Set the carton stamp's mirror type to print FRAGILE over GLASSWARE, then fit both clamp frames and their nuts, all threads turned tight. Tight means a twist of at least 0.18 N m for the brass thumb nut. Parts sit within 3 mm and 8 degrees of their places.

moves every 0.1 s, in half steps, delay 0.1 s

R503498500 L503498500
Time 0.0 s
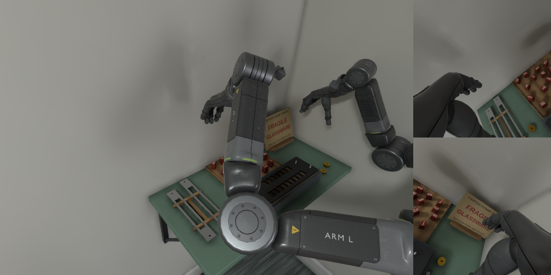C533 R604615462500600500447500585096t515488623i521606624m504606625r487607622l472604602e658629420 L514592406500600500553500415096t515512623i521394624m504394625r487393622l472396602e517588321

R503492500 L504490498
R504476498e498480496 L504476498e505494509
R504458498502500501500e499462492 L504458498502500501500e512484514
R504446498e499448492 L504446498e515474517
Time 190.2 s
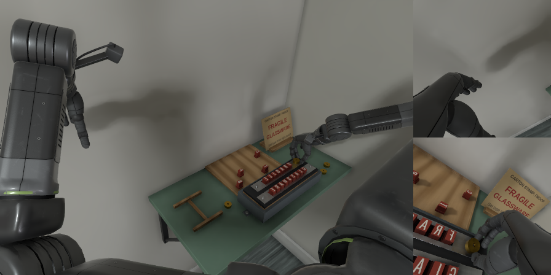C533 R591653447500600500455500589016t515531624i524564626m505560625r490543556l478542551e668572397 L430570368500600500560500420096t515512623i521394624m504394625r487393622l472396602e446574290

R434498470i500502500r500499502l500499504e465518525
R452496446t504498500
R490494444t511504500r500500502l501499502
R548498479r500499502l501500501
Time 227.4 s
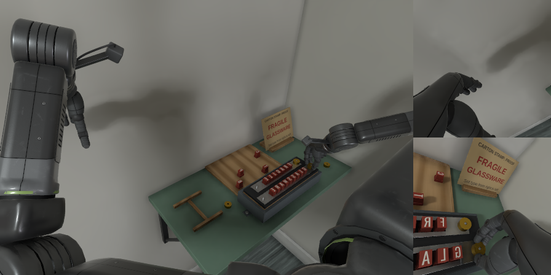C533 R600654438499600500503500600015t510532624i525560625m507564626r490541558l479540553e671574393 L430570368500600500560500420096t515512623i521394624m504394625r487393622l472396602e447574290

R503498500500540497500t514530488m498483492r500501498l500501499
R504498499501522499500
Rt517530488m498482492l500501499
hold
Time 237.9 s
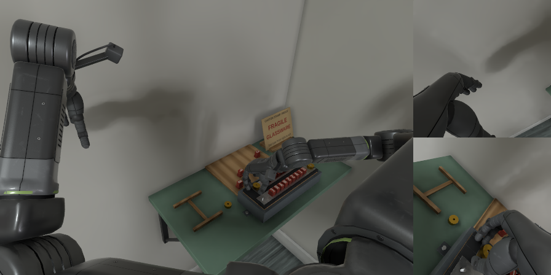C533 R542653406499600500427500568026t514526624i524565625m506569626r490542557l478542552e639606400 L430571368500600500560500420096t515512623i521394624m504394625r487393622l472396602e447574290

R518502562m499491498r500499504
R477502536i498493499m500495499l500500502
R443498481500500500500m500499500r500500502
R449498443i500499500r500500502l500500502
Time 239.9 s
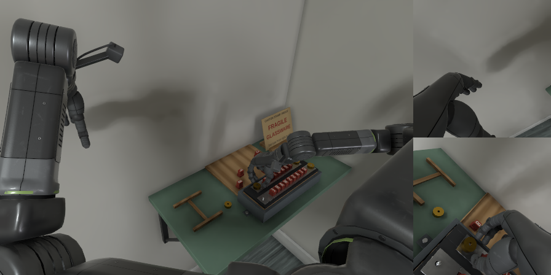C533 R545654415500600500427500568024t515527624i524567625m506566625r490540565l479539560e642601402 L430570368500600500560500420096t515512623i521394624m504394625r487393622l472396602e446574290

R486496434t506503500
R529496461t509508499
R561498514t503502500
R556500554t500501500
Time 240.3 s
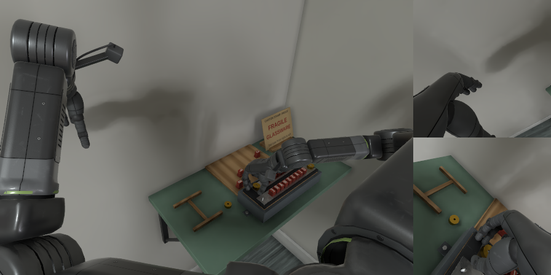C533 R541653406500600500427500568026t515527624i523566625m507568626r490540566l479539560e639605401 L430571368500600500560500420096t515512623i521394624m504394625r487393622l472396602e447574290

R520504563t499499500
R478502537m499494498
R444498483m500499500e441524510
R451498444
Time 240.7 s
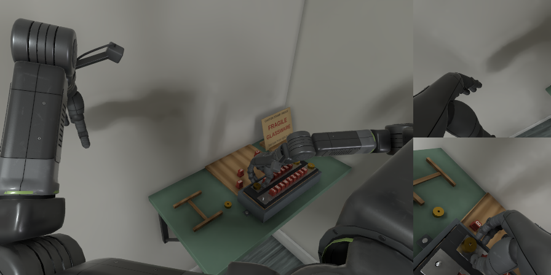C533 R545654415500600500427500568025t515527624i523567625m506566625r490540566l479539560e642602402 L430570368500600500560500420096t515512623i521394624m504394625r487393622l472396602e446574290

R486496434t505503500
R527496463t508508500m500501500
R560498516t502503500
R556500554t500501500
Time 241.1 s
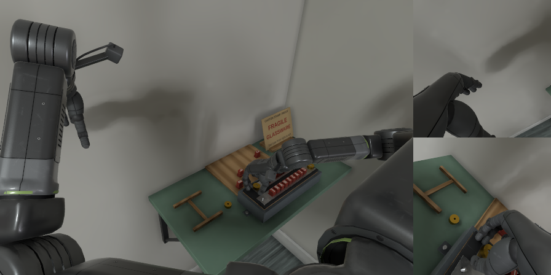C533 R542654406500600500427500568026t515526624i523566625m507569626r490540566l479539560e639605401 L430571368500600500560500420096t515512623i521394624m504394625r487393622l472396602e447574290

R520502563m499491497
R478502537i499493499m500494498
R442498483m500499500
R448498444i500499500e446530501
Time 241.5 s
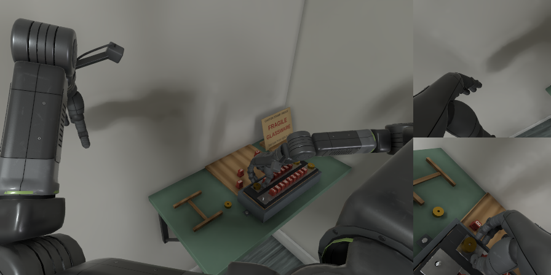C533 R545654415500600500427500568024t515527624i523567625m506566625r490540566l479539560e643602402 L430570368500600500560500420096t515512623i521394624m504394625r487393622l472396602e446574290

R486496434i500501500
R529496461t509508500i500501500
R561500514t502503500
R556500554t500501500
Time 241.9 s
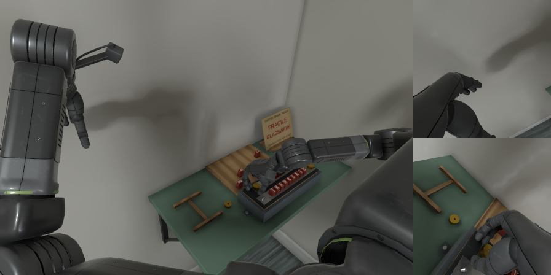C533 R542654406500600500427500568026t515527625i524567625m507569626r490540566l479539560e639605401 L430571368500600500560500420096t515512623i521394624m504394625r487393622l472396602e447574290

R521502565t499499500m498491498
R478502537i498493499m499494498
R442498483m500499500
R448498444i500499500
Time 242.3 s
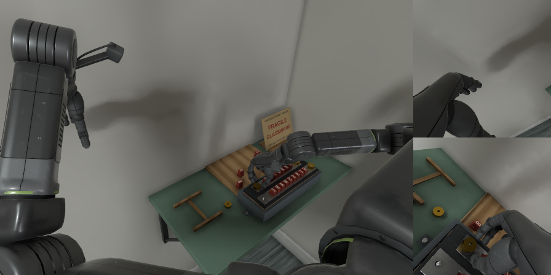C533 R545654415500600500427500568025t515527625i524567625m506566625r490540566l479539560e643601402 L430570368500600500560500420096t515512623i521394624m504394625r487393622l472396602e446574290

R486498434t506503500e483516495
R529496461t510508499
R560498516t503503500
R558500547t500501500
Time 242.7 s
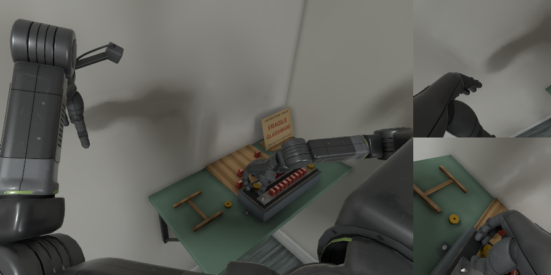C533 R542654406500600500427500568026t515526624i524566625m507569626r490540566l479539560e639605401 L430571368500600500560500420096t515512623i521394624m504394625r487393622l472396602e447574290

R528502543m498491497
R498502523m499494498
Ri499493499m500499500
Ri499496499
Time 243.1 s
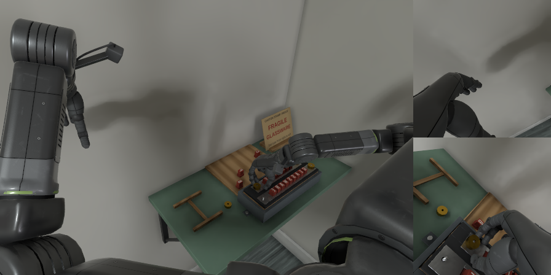C533 R547654413500600500427500568025t515527624i524569626m506566625r490540566l479539560e644601401 L430570368500600500560500420096t515512623i521394624m504394625r487393622l472396602e446574290

Ri500499500
Rm500501500
R499498504
R495498517
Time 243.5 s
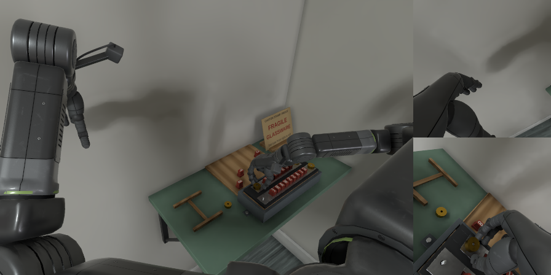C533 R546654413500600500427500568024t515527625i524566626m506566626r490540566l479539560e644601401 L430570368500600500560500420096t515512623i521394624m504394625r487393622l472396602e447574290

R480496512i500501500
R457498475i500501500
R455498443
R487496435
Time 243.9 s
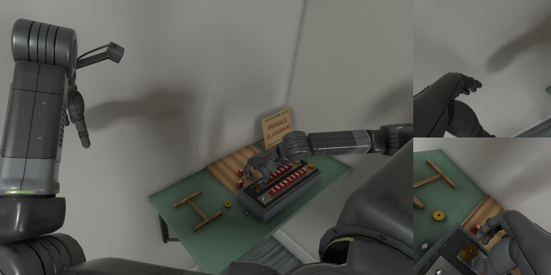C533 R542654414500600500427500568028t509524625i524566626m506567625r490540566l479539560e639603402 L430570368500600500560500420096t515512623i521394624m504394625r487393622l472396602e447574290

R528496463t509508499
R560498516t502502500e559464499
R556500554
R520502563t499499500m499491498
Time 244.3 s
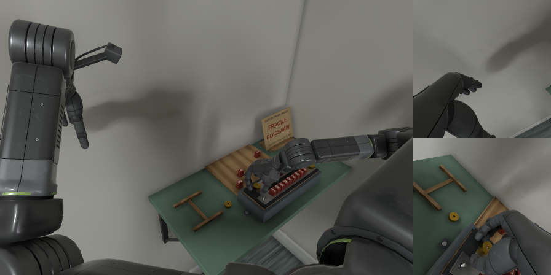C533 R544653407499600500426499568028t516528624i524567626m507574627r490540566l479539560e642603401 L429571367500600500560500420096t515512623i521394624m504394625r487393622l472396602e446574290

R477502536i498494499
R443498481m500499500
R449496443
R487496432t505503500m500501500
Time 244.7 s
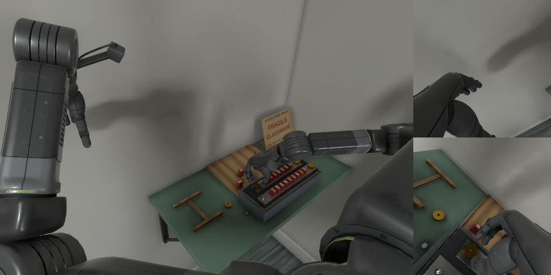C533 R542654414500600500427500568027t510524624i523567626m506566625r490540566l479539560e639603402 L431570368500600500560500420096t515512623i521394624m504394625r487393622l472396602e447574290

R527496463t508508500
R560498516t502503500
R556500554t500501500
R520502563m498491498e512474511
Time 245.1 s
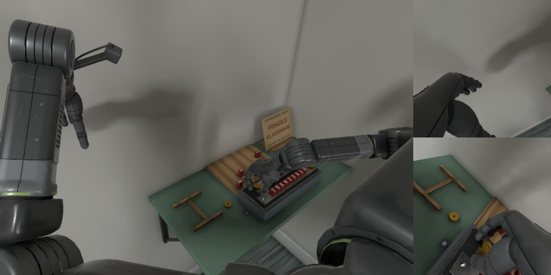C533 R544653407499600500426499568028t516527625i523567626m508575627r490540566l479539560e642603401 L429571367500600500560500420096t515512623i521394624m504394625r487393622l472396602e446574290

R477502536i499493499
R443498481m500499500
R449498443
R486496434i500501500
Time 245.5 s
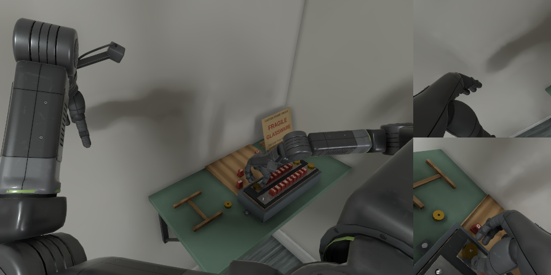C533 R542654414500600500427500568026t510525624i524566626m506566625r490540566l479539560e639603402 L431570368500600500560500420096t515512623i521394624m504394625r487393622l472396602e447574290

R527496463t509508500i500501500
R560498516t502502500
R556500554
R521502565m498492498
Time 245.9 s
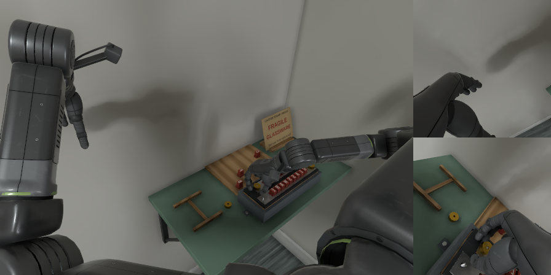C533 R544653407499600500426499568028t516528625i524567626m508574627r490540566l479539560e642603401 L429571367500600500560500420096t515512623i521394624m504394625r487393622l472396602e446574290

R478502537i498494499m499495498e471500513
R443498481m500499499e441524510
R449496443i500499500
R486496434
